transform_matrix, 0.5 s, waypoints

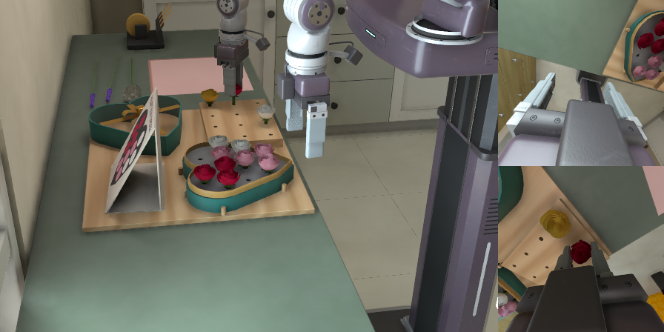R 353 -362 82, -1 1 -100, -50 -86 0, 37. L 318 249 240, -1 0 -100, 10 -100 0, 94. Base. Camera 586 1281 769, -14 -86 -48, -99 16 1
right matrix: 0.864 -0.504 -0.006 0.353 -0.504 -0.864 0.006 -0.362 -0.008 -0.002 -1.000 0.082; gripper: 0.037
left matrix: 0.995 0.098 -0.012 0.318 0.098 -0.995 -0.001 0.249 -0.012 0.000 -1.000 0.240; gripper: 0.094
base: 0.000 0.000 0.000

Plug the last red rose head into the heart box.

right matrix: 0.910 -0.415 -0.004 0.355 -0.415 -0.910 0.005 -0.318 -0.006 -0.003 -1.000 0.152; gripper: 0.033
left matrix: 0.995 0.098 -0.012 0.317 0.098 -0.995 -0.002 0.249 -0.012 0.001 -1.000 0.241
